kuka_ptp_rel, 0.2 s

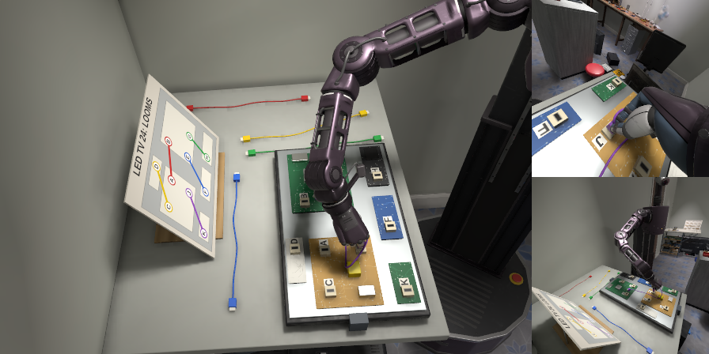R joints 52 54 -78 72 113 -53 -49, 459 -245 103, -30 10 -95, 58 81 -10, 0, tips 12 33 105, 14 43 105, 5 38 53, -9 36 47, -18 35 43. Torso joints 827. Base. Camera 1019 -71 1040, -50 -38 -78, -55 83 -6

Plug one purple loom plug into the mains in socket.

; hold
